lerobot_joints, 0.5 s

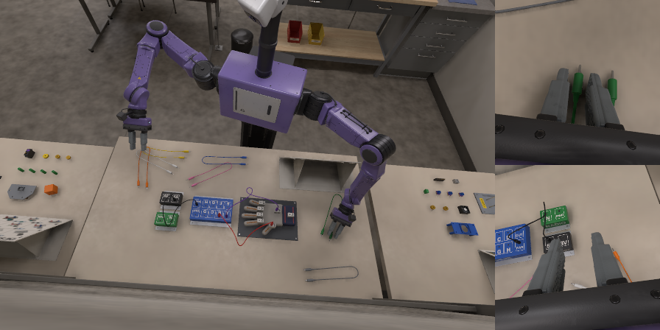R joints 70 120 110 136 81 46 -4, 432 -408 1116, 70 15 -70, 21 -98 -1, 34. L joints 112 52 -19 96 126 -59 26, 437 522 820, 78 -12 -61, -15 -99 0, 24. Torso joints 823. Base. Camera 809 130 1960, -46 -9 -88, -30 95 6
{"right_j1.pos": 69.7, "right_j2.pos": 120.0, "right_j3.pos": 110.0, "right_j4.pos": 135.8, "right_j5.pos": 81.3, "right_j6.pos": 45.6, "right_j7.pos": -3.7, "right_grip.pos": 37, "left_j1.pos": 112.0, "left_j2.pos": 52.2, "left_j3.pos": -19.2, "left_j4.pos": 95.6, "left_j5.pos": 126.4, "left_j6.pos": -58.8, "left_j7.pos": 25.5, "left_grip.pos": 25, "t1.pos": 823.2, "forward.pos": 0.0, "left.pos": 0.0, "turn_left.pos": 0.0}

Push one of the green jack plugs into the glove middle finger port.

{"right_j1.pos": 69.6, "right_j2.pos": 119.9, "right_j3.pos": 110.0, "right_j4.pos": 135.8, "right_j5.pos": 81.1, "right_j6.pos": 45.5, "right_j7.pos": -3.6, "right_grip.pos": 37, "left_j1.pos": 110.9, "left_j2.pos": 52.1, "left_j3.pos": -18.5, "left_j4.pos": 94.6, "left_j5.pos": 125.6, "left_j6.pos": -58.7, "left_j7.pos": 26.5, "left_grip.pos": 0, "t1.pos": 823.4, "forward.pos": 0.0, "left.pos": 0.0, "turn_left.pos": 0.0}
